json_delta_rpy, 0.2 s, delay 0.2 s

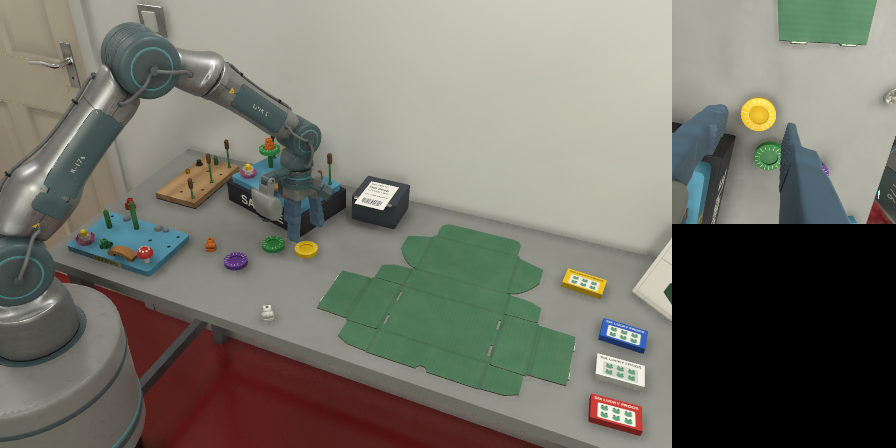R 533 -267 71, -10 2 -99, -97 23 10, 66. Base. Camera -438 -874 901, 73 37 -57, 45 -89 -1

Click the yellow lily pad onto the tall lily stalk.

{"arm": {"position": {"x": 2.0, "y": 0.0, "z": -13.3}}}
